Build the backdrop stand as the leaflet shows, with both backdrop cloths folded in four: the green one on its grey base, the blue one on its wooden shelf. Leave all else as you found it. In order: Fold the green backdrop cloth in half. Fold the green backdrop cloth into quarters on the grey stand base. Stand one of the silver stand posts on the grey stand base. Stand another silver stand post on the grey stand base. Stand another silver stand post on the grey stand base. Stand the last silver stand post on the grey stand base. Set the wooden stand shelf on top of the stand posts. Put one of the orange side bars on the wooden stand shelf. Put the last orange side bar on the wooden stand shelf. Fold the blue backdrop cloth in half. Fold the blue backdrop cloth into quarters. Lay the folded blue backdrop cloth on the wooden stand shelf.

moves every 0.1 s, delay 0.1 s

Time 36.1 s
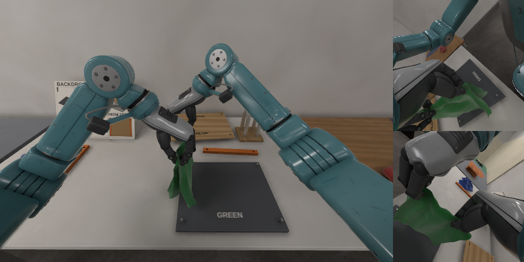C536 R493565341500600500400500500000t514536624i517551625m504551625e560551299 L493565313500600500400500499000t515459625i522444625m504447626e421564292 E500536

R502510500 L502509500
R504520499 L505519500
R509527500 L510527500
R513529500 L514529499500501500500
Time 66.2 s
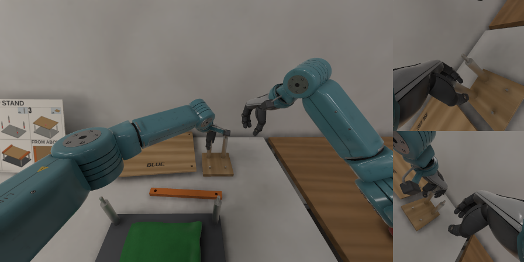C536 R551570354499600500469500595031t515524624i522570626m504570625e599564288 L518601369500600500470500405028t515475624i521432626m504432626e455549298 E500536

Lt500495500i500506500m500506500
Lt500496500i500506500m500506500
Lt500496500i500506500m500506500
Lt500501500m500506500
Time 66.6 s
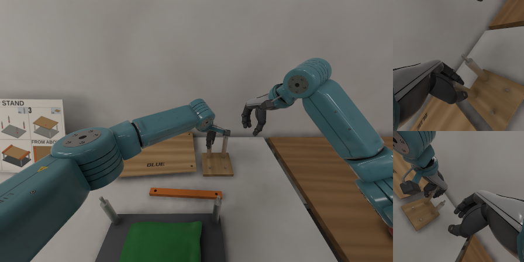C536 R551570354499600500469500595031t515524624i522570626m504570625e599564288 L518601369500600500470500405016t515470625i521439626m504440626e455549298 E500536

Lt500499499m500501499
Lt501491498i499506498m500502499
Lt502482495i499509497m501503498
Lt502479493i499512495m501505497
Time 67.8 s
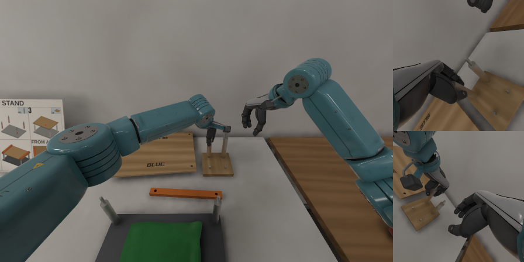C536 R551570354499600500469500595031t515524624i522570626m504570625e599564288 L518596369500600500470500405012t515468624i521441626m504442625e454547298 E500536

L480462490
L472459487
R499500500 L468459484
R497502502 L465461482e459479495
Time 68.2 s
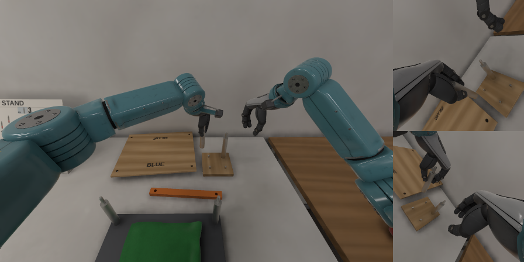C536 R551570354499600500469500595031t515524624i522570626m504570625e599564288 L508580364500600500470500405012t515468624i521441626m504442625e443539299 E500536

R492505507 L461467480500501500500e456482492
R486509512 L458474478499503500500e454489489
R480512516 L454482476499504500500e451494485
R477515520 L451486475499504500500
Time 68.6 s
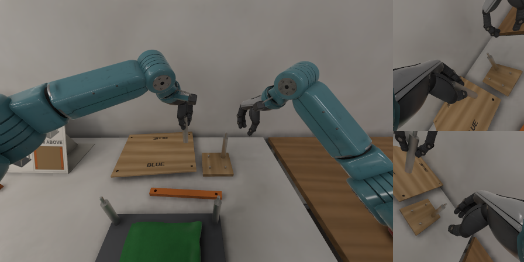C536 R546573358499600500469500595031t515524624i522570626m504570625e596564289 L491567355500600501467501405012t515468624i521441626m504442625e424532296 E500536

R476515521 L451488475499505500500
R476515520 L452489476499505500500
R479513517 L460491479499504500500
R484510513501499499500 L469493484499503501500
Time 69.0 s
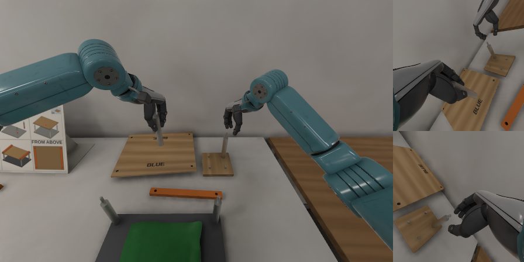C536 R536580366499600499468500595031t515524624i522570626m504570625e586564293 L471562345501600501461501408012t515468624i521441626m504442625e403532286 E500536

R492505507 L483497491499502501500
R498502502500500500500
L500500500
hold
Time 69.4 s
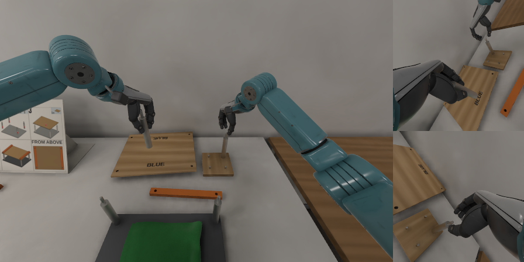C536 R533582369500600500468500595031t515524624i522570626m504570625e582564295 L465561341500600500459500409012t515468624i521441626m504442625e396533281 E500536

hold
hold
Lt501481494
R499500499
hold
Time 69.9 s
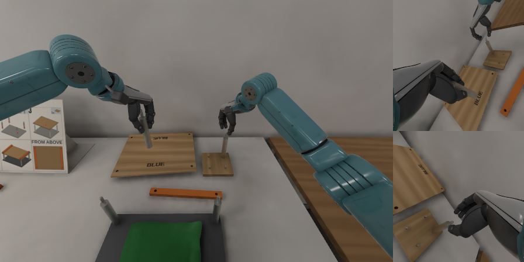C536 R533582369500600500468500595031t515524624i522570626m504570625e582564295 L465560341500600500459500409012t515468624i521441626m504442625e396533281 E500536

hold
hold
R500510501
R501520501
R501530501
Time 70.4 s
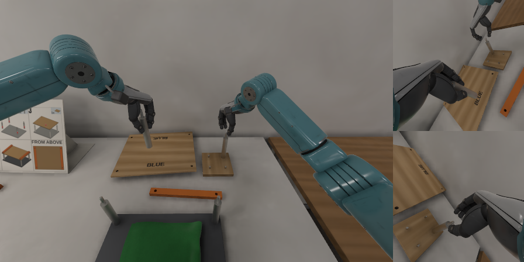C536 R533583369500600500468500595031t515524624i522570626m504570625e582564294 L465560341500600500459500409012t515468624i521441626m504442625e396533281 E500536

R500534501
R500533500
R500528500
R500517500
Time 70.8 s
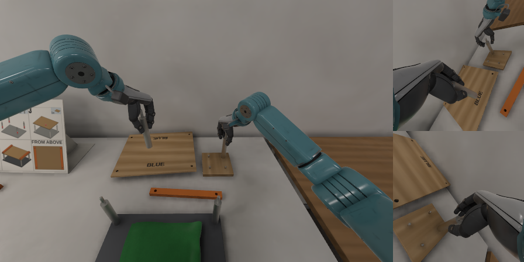C536 R533596369500600500468500595031t515524624i522570626m504570625e582571292 L465560341500600500459500409012t515468624i521441626m504442625e396533281 E500536

hold
hold
hold
Rt500505500i500494500m500495500
hold
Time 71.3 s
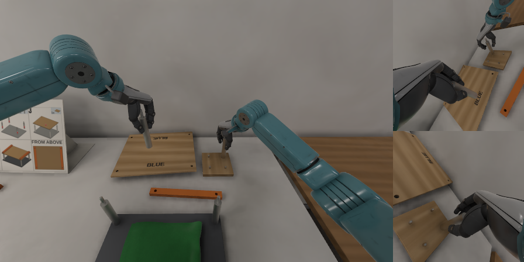C536 R533601369500600500468500595031t515524624i522570626m504570625e582573291 L465560341500600500459500409012t515468624i521441626m504442625e396533281 E500536

Rt500505500i500493500m500495500
Rt500504500i500493500m500495500
Rt500504500i500493500m500495500
Rt500504500i500493500m500495500
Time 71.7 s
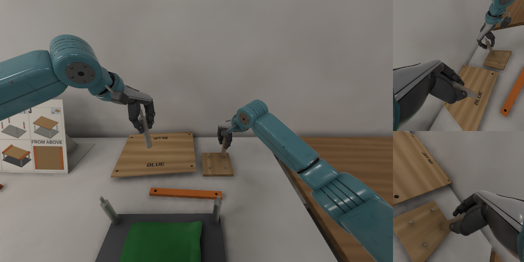C536 R533601369500600500468500595018t515529624i522561626m504563626e582573291 L465560341500600500459500409012t515468624i521441626m504442625e396533281 E500536

Rt500501500i500493499m500494500
Ri499497499m500499500
Rt501508498i499494498m500498499
Rt502517495i499492497m500497498
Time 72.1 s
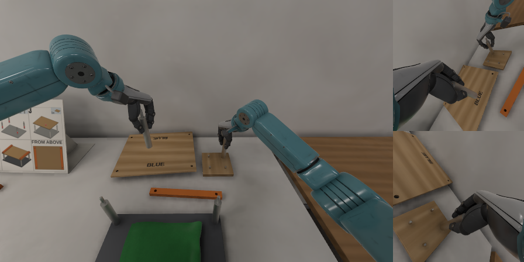C536 R533601369500600500468500595014t515529625i521557626m504560626e582573291 L465560341500600500459500409012t515468624i521441626m504442625e396533281 E500536

Rt502521493i499488495m500495497
Rt502519494
Ri499487495m501493497
Rt502518494
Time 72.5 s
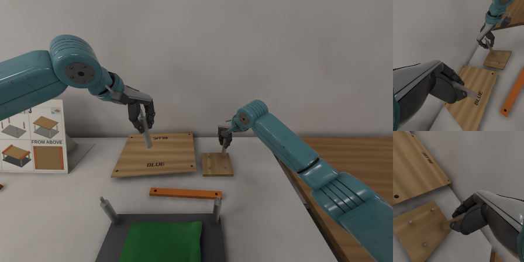C536 R533601369500600500468500595011t515532624i521556625m504560625e582573291 L465560341500600500459500409012t515468624i521441626m504442625e396533281 E500536

hold
hold
R500492500
R500483499
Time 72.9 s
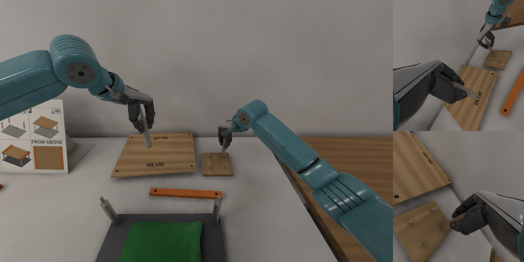C536 R533601369500600500468500595010t515532624i522555625m504560625e582573291 L465560341500600500459500409012t515468624i521441626m504442625e396533281 E500536

R501472497
R502465493
R503457488
R504454483
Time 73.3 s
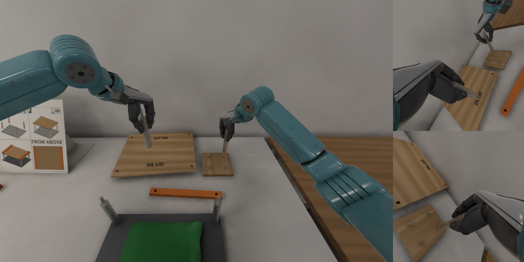C536 R533588367500600500468500595010t515532624i522555625m504560625e583569292 L465560341500600500459500409012t515468624i521441626m504442625e396533281 E500536

R506454478500499500500e513481503
R508456473500497500500
R510463466500495500500
R511471460499493500500
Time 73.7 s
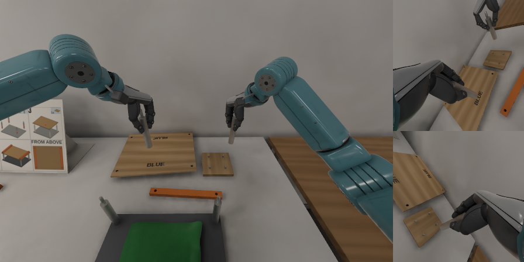C536 R536568357500600501465499594010t515532624i522555625m504560625e588562293 L465560341500600500459500409012t515468624i521441626m504442625e396533281 E500536

R510479463499493500500
R508485471499494500500e516495494
R504492483e511495496
Re505497498
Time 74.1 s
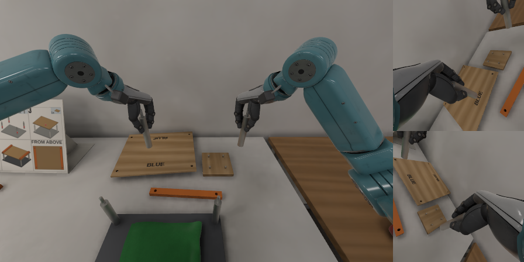C536 R540560343500600501457499590010t515532624i522555625m504560625e595560291 L465560341500600500459500409012t515468624i521441626m504442625e396533281 E500536

hold
hold
B499500500
R500500500 B495501500
